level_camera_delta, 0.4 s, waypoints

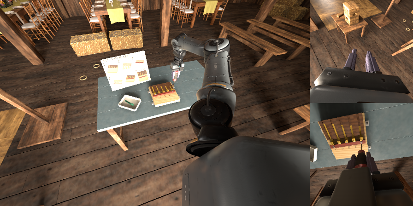R 171 599 734, 0 100 0, 95 0 31, 31. L -341 553 -734, -71 61 35, 45 0 89, 30. Head -81 53. Camera 821, 0 80 60, 100 0 0

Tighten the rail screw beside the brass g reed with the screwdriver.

R496500498501399500469 L500500500500499500500
